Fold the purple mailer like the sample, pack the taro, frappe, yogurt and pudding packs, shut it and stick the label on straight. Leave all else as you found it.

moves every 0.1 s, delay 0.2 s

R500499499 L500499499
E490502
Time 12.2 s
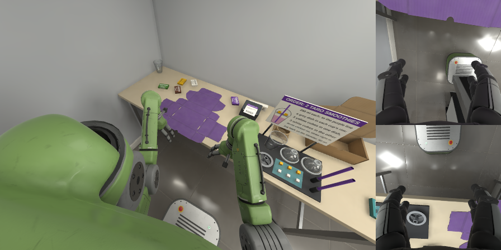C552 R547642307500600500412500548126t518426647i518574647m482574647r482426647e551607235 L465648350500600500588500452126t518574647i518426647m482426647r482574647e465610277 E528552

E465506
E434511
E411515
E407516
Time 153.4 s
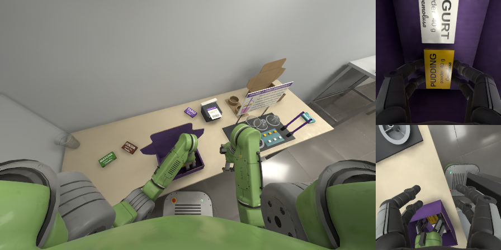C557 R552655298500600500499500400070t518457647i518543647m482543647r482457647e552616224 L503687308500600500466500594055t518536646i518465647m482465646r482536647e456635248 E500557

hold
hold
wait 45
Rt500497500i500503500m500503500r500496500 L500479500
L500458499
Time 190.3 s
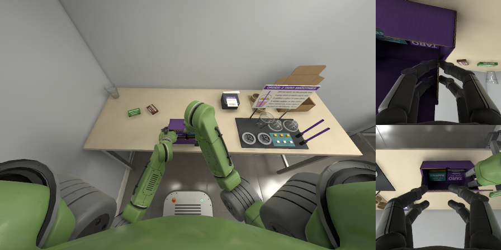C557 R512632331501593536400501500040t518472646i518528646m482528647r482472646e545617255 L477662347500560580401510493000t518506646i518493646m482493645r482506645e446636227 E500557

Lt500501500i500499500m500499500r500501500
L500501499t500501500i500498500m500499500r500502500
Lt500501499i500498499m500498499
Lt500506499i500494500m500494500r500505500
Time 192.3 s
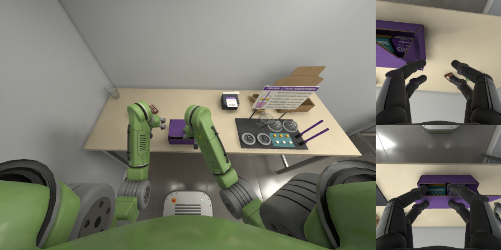C557 R512647326500598520400500500040t518472646i518528646m482528646r482472646e546621254 L457652351501595531400503496050t519533646i518467647m482467646r482533646e454627263 E500557

R501519492493500500500 L535505532491501501500
R501518493494500500500 L536506531492501501500
R501519494494500500500m500500501e500501502 L536511527493501500500
R500519495495500500500e500501501 L537516521495501500500e509493518
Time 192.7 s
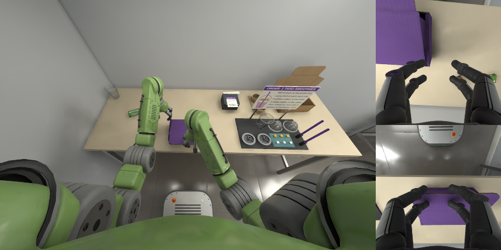C557 R512657321500600508400500500040t518472646i518528646m482528646r482472646e546622253 L467652367500600508400500499050t519533646i518467647m482467646r482533646e459614289 E500557

R500519496497500500500e500501500 L538523511e517497515
R500518496498500500500 L538529503
R500513496m500501500 L528530498
R500507498 L515529497
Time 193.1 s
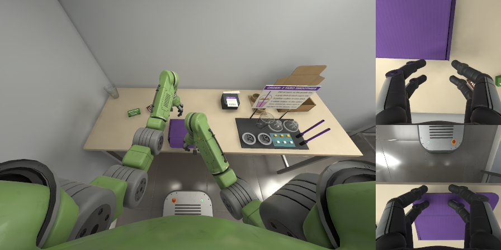C557 R512664319500600501400500500040t518472646i518528646m482527647r482472646e546622253 L483658376499600499400499500050t519533646i518467647m482467646r482533646e467607302 E500557

R499509500 L505520497
R499516502
R500519505 L500502499
R500520506
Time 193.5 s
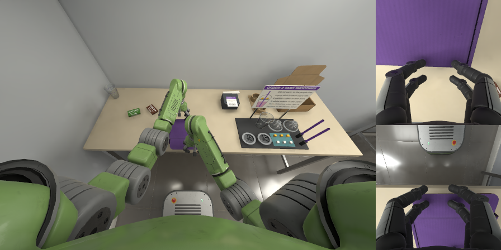C557 R512669319500600500400500500040t518472646i518528646m482527647r482472646e546624253 L491668376499600499400499500050t519533646i518468646m482467646r482533646e470610302 E500557

R500512495 L500499500i500499500
R500500480m500502500 L499496502i500498500
R499491475r500500501 L502494510500500498500
R497486479 L507494520500500495500i500499500
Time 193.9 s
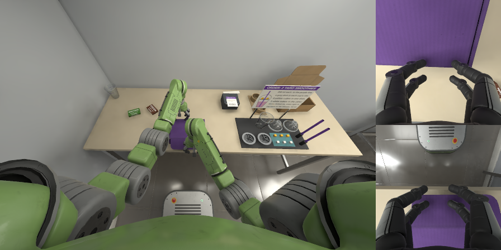C557 R512676320500600500400500500040t518472646i518528646m482527646r482472646e547627253 L491668376500600500400500500049t519533646i518468646m482467646r482533646e470610302 E500557

R494484487 L509504519500500493500
R492485495m500499500 L509517512501500492500
R492487500 L508523501501499493500
R492489503 L507520492501499494500
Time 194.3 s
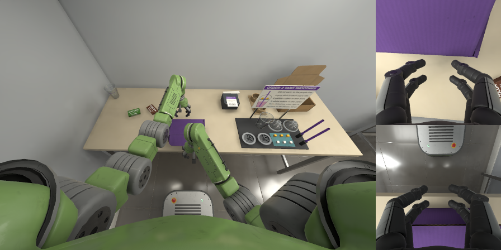C557 R510671312500600500400500500040t518472646i518528646m482529646r482472647e549625247 L494668383506600499400506500051t519533646i518467646m482467646r482533646e470604309 E500557

R495492502 L504512491
hold
R500499499 L501500498
hold
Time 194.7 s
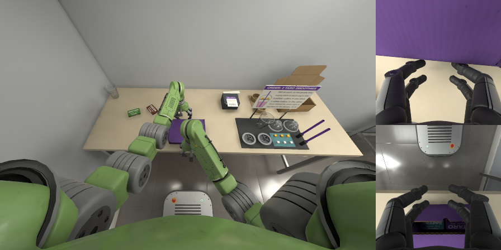C557 R507666312500600500400500500040t518472646i518528646m482528646r482472647e548623249 L497676382514599500401514500051t519533646i518467646m482467646r482533646e470608307 E500557

hold
hold
R498489500502501500500
R496479501504502500500
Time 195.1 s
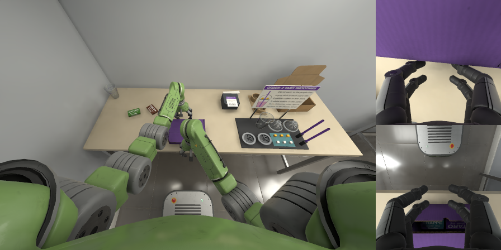C557 R507666312500600500400500500040t518472646i518528646m482528646r482472647e547623250 L497676382514599500401514500051t519533646i518467646m482467646r482533646e470609307 E500557

R497484508
R499495515
R500499512
hold
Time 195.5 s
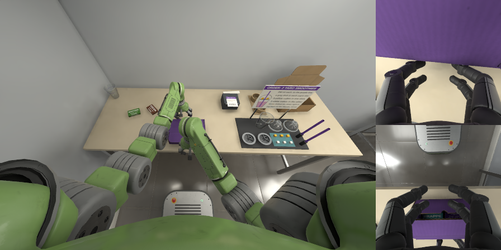C557 R506661314500600503400500502040t518472646i518528646m482528646r482472647e547621251 L497676382514599500401514500051t519533646i518467646m482467646r482533646e470609307 E500557

hold
Rm500501500
R500501502
R500503511499500500500 Li500501500
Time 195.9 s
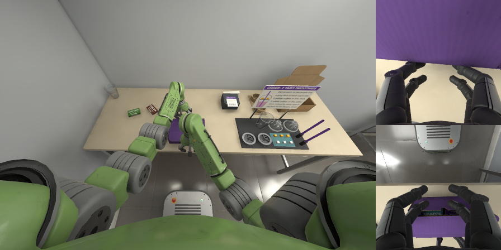C557 R506660317500600503400500501040t518472646i518528646m482527646r482472647e545621253 L497676382514599500401514500051t518534646i518467646m482467646r482533646e470608307 E500557

R500506520498500500500r500501499 Lt500499500
R500510524498500500500
R500513524
R500515522504500500500
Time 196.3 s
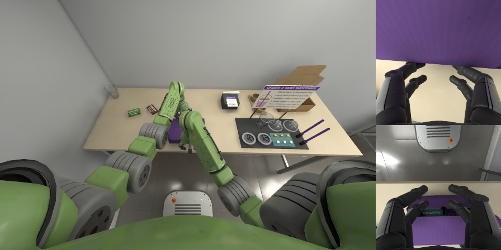C557 R506662322500600502400500501040t518472646i518528646m482527646r482472647e544621257 L497676383514599500401514500051t518534646i518467646m482467646r482533646e470608308 E500557

R501513518510500500500 Lt501498500
R500499503510500500500 Lt501498501i500500501
R500485489507500500500 L500497497
R500486488m500502501r500500501 L500485501500500500500
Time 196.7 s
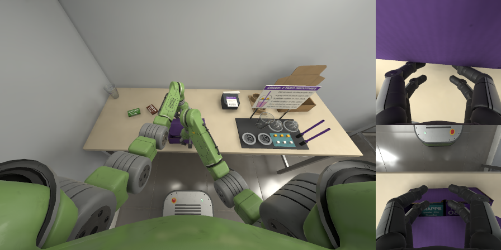C557 R507667330500600505400500501040t518472646i518528646m482528646r482472646e542625260 L497676382514599500401514500051t518534646i518467646m482467646r482533646e470608307 E500557

L500471504500501500500i500501500
R500499499 L499462500
L499461491t499501499
Rm500499500 L500464478
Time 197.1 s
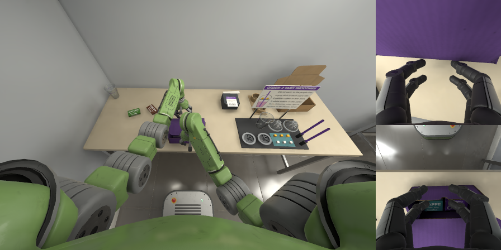C557 R506663329500599514400500501040t518472646i518528646m482529647r482472647e544625256 L497670384514599500401514501049t519532647i518467647m482467646r482533646e470606309 E500557

L500471468
L500485463499500503500
R500501500501500500500 L501498464499500505500
R500508506504500500500m500499499 L501504476499500504500
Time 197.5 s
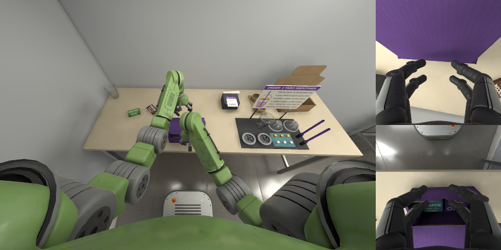C557 R506664328500599514400500501040t518472646i518528646m482529647r482472647e544625256 L497656377514599500401514501050t518533647i518467647m482467646r482533646e469608301 E500557

R500514512508500500500m500499499 L501506487
R500513515511501500500 L501511489
R499508514511501500500 L500516487
R499501509508501501500r500499500 L500521483t502500501
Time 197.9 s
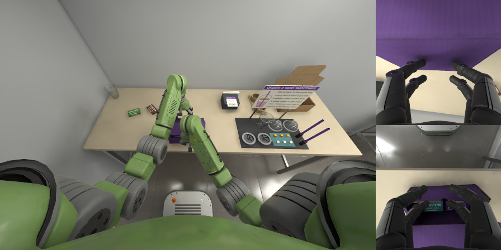C557 R507668331500598519400500500040t518472646i518528646m482527647r482472647e544628255 L497653366509600502400509501050t517533646i518467647m482467646r482533646e469612295 E500557

Rr500499500 L500522483
R499499503m500502500 L500515490t503501501
L500506496
Rm500502500
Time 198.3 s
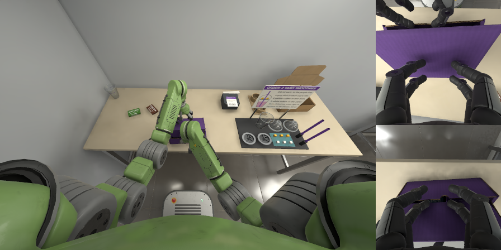C557 R507670335500595530400500500040t518472646i518528646m482527646r482472647e546630253 L497659362508600500400508501049t518532646i518467647m482467646r482533646e469616291 E500557

hold
R500498498
R500496489m500502501 L500505496
R499494479m500502501 L500507495
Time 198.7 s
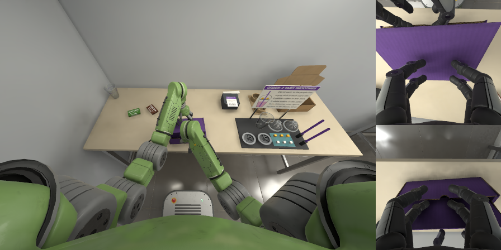C557 R507670335500595530400500500040t518472646i518528646m482527646r482472646e546630252 L497660361508600500400508501049t519533647i518467647m482467646r482533646e468616290 E500557

R499493476 L500509494
R500493476 L500510494t500501501
R500491479m500499499 L500512495
R500490484 L500513495
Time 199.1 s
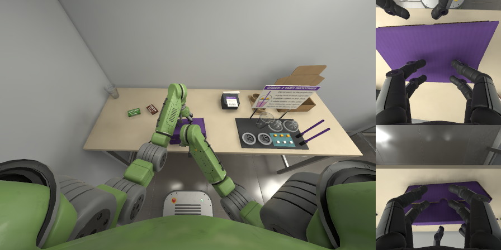C557 R506668328500595530400500501040t518472646i518528646m482529647r482472646e548630248 L497662360509600500400509501050t519533647i518467647m482467646r482533646e468618289 E500557

R499493491500500500500 L500513496
L499513497t499501500
L500508498
hold
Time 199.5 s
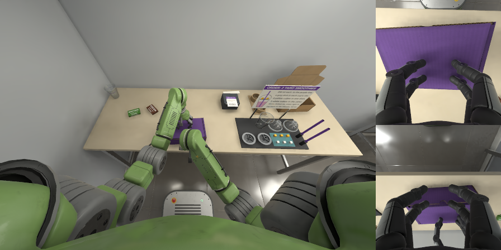C557 R506665321500595531400500501040t518472646i518528646m482528646r482472646e551630244 L497667359509600500400509501050t519533647i518467647m482467646r482533646e468620287 E500557

Lr500501501
hold
Lt500501500
Lr500501502
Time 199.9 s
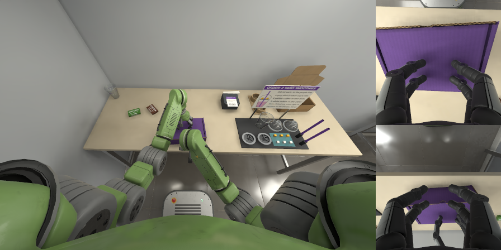C557 R506665321500595531400500501040t518472646i518528646m482528646r482472646e551630245 L497668359508600500400508501050t519533647i518467647m482467646r482532646e468621287 E500557

R500499500t500504500i500495500m500496500r500505500 L499494498499501499500
R500498501501500499500 L499475498499502499500
R502493508503497497500t500504500 L499467500501508500500t500499499
R506484520507493493500t500504500i500495500m500496500r500505500 L497478500502519500500r500500499
R510478528509491489500t500504500 L496490500502527500500t500499500
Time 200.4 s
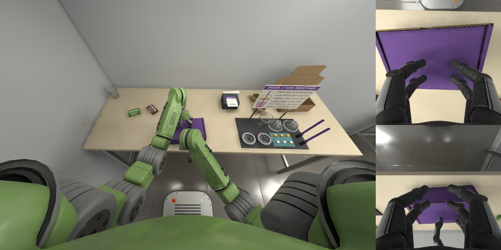C557 R506665322501595531400500501034t518475646i518525646m482526646r482475646e551630244 L497664358508600499400508502051t519534647i518467647m482467646r482534647e468619287 E500557

R512479528509491488500m500496500 L496494501502529501500
R515482527509491487500i500496499r500503499 L496495501503529501500
R518484526508491486500t500507498i500488496m500489497r500512496 L496496501503529501500
R520486524508492486500t501500500i500499500m500499500r500501500 L497496501502529501500
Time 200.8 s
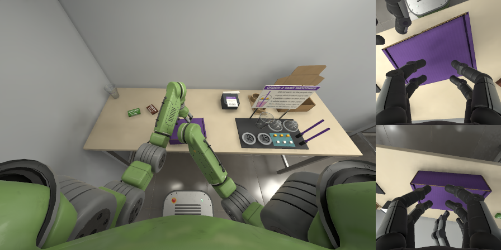C557 R511657333509590542402515489025t518479646i518521646m482522646r482480646e548628249 L495658359508600500407507537050t519533647i518467647m482467646r482533647e468615288 E500557

R522489523508492486500t500505499i500493498m500493498r500507498 L497495501502529501500
R524492522507492486500t500497501i500506502m500504502r500494502 L496495502502529500500
R525494522507493485500t500498501 L496496502502529501500
R526496522507493485500i500506502 L497496502503529501500
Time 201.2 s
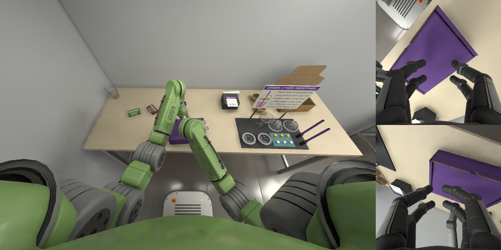C557 R518651343520583552408534481016t519482645i518515645m482516645r482485645e547627251 L494656360506600500428505569050t519533647i518467647m482467646r482533647e467612288 E500557

R527498522507493486500 L497496502503529501500
R528501522507493486500 L496496502502529501500
R529503522507494486500 L497496502502529501500
R529505522507494487500 L497496503502529501500
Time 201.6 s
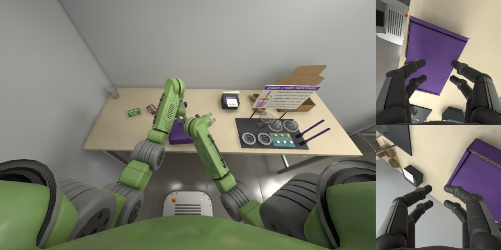C557 R532649355531571563422557474023t519481646i518519646m482519646r482481646e548628251 L492655361506600501470501596050t519533647i518467647m482467646r482533646e467610288 E500557

R529507522507493488500 L497497502501529501500
R530509522507493488500 L497497502501529501500
R530510522507493488500 L497497503502529501500
R530511521507493489500 L497496503502529501500
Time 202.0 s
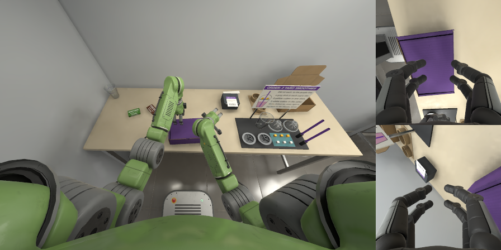C557 R545651366537557573438574473023t519480646i518519647m482519647r482480646e549631250 L491653363505600501515498599050t519533647i518467647m482467646r482533646e467607289 E500557

R530512520507493490500 L497497503501529502500
R531512518506492490500 L496497503501529502500
R531512517505491490500 L497497503501529501500
R531512515504490491500 L497497503501529501500
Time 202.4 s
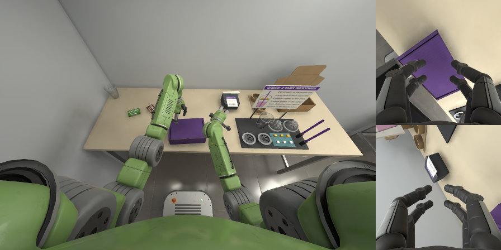C557 R558655376538544582455586475023t519480646i518520647m482519647r482480646e551634249 L490652364503600501556497583050t519533647i518467647m482467646r482533646e467604291 E500557

R531511512504489491500 L497497503501529501500
R526508507503490492500 L497498502500524501500
R517504503502494495500 L498498501500515500500
R511501500501496497500 L498498500500509500500
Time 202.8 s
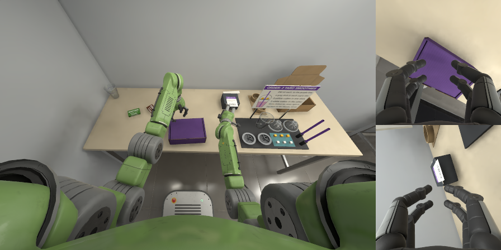C557 R570659382532535588470592475023t519480646i518520647m482519647r482480646e552635250 L488651366502600501583498555050t519533647i518467647m482467646r482533646e467600292 E500557

R508500500501496498500e502494502 L498499500500507500500
R508501500501497498500 L498499500500507500500
R508502501501497497500 L499500500501507500500
R508505502500496497500 L499500500501507501500
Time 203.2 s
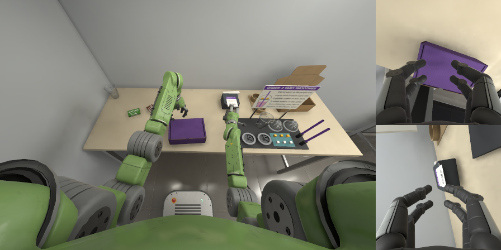C557 R578662384525530592480595475023t519480646i518520647m482519647r482480646e553635250 L488651367501600501594499534050t519533647i518467647m482467646r482533646e467599292 E500557

R509501501500496498500 L499498500500507501500
R511499500501498497500 L499498500500507500500
R511499499501497497500 L499499500500507500500
R508499495500494498500 L499501499500507500500
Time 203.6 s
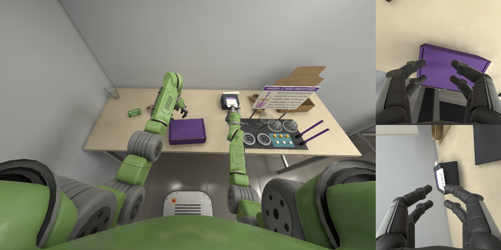C557 R581665385522529593485595474023t519480646i518520647m482519647r482480646e554633252 L487653367500600501597499523050t519533647i518467647m482467646r482533646e467599293 E500557

R506497493500493498500e509439523 L499500500500507500500e500513503
R505498491499493498500e507466511 L498500500500507500500
R505498493499494498500e505488503 L499498501500507500500
R508497497500495498500e504499503 L499497500500507500500
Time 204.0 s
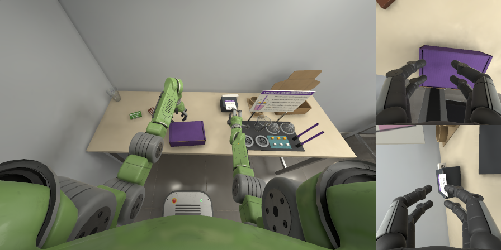C557 R586670385519526595491596475023t519480646i518520647m482519647r482480646e557617260 L487659368500600500599500513050t519533647i518467647m482467646r482533646e467603293 E500557

R508500498500496497500e505502503 L499499499500507500500
R506500498500497498500e503501503 L499499500500505500500
hold
hold
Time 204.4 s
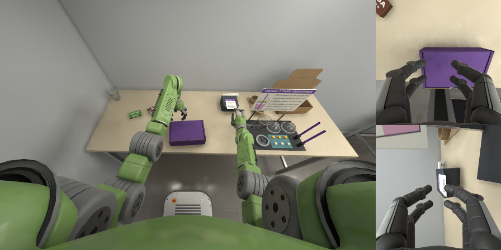C557 R589668384512526596496597474023t519480646i518520647m482519647r482480646e558612260 L487657368500600500600500502050t519533647i518467647m482467646r482533646e467602294 E500557

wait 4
R499499499
hold
hold
B500499501
B500494509
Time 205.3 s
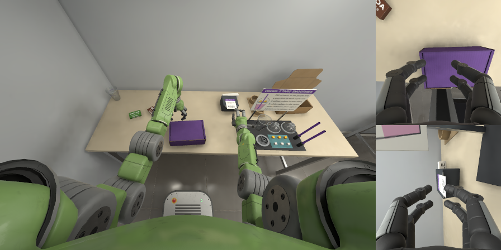C557 R589668383511526596497596474023t519480646i518520647m482519647r482480646e559612261 L487657369500600500600500500050t519533647i518467647m482467646r482533646e467602294 E500557

B501486521
B502482526
B501487518
R502500500
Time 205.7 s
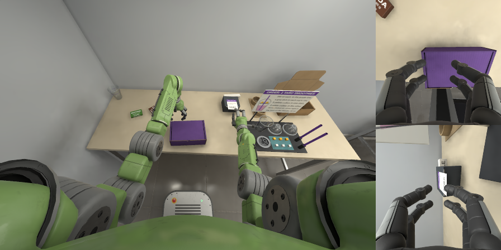C557 R590668383511526596497596474023t519480646i518520647m482519647r482480646e560612261 L487657369501600500600499500050t519533647i518467647m482467646r482533646e468602294 E500557

hold
hold
hold
hold
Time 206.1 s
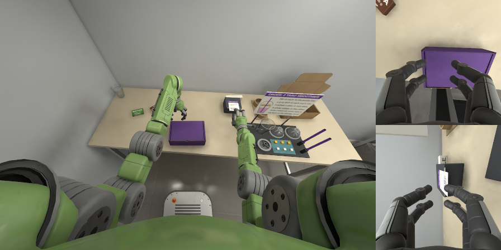C557 R588669383511526596497596474023t519480646i518520647m482519647r482480646e557612260 L486657368500600500600500500050t519533647i518467647m482467646r482533646e464602294 E500557

hold
hold
hold
hold
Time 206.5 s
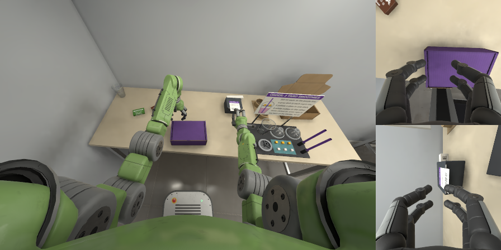C557 R590668383511526596497596474023t519480646i518520647m482519647r482480646e559612261 L487657369500600500600500500050t519533647i518467647m482467646r482533646e467602294 E500557

R499500500 Le500504502
R501510504e502516505 Le500503502
R504521509t500502500i500497500m500498500r500502500
R506523513t500502499i500496499m500496499r500503499
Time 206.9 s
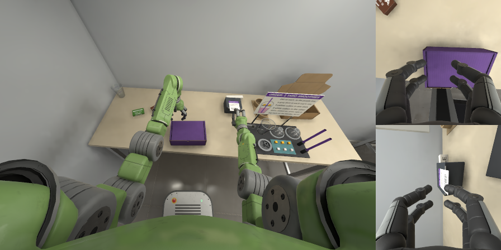C557 R589668383511526596497596474023t519480646i518520647m482519647r482480646e559613261 L486657369500600500600500500050t519533647i518467647m482467646r482533646e466603294 E500557

R506518516t500507498i500489497m500489497r500510497
R504512518t500501500i500499500m500499500r500501500
R501505521t500504499i500494498m500494498r500506499
R501501521t500498502i500504502m500504502r500497502
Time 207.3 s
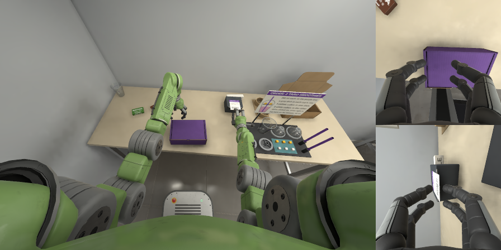C557 R592675389511526596497597474016t519483646i518515646m482515646r482484645e561619267 L486654369500600500600500500050t519533647i518467647m482467646r482533646e467600294 E500557

R501499519500501500500t500498501
R501498511
Rt500499500
Ri500501500m500501500r500499500
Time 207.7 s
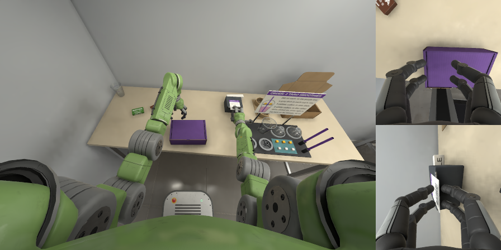C557 R593677398511526596497597474013t519485646i518514646m482514646r482486646e564621275 L487654368500600500600500500050t519533647i518467647m482467646r482533646e467600294 E500557

R499499498t500503500i500497500m500497500r500502500
Rt500505500i500494500m500494500r500505500
hold
Rt500505500i500494500m500494500r500505500
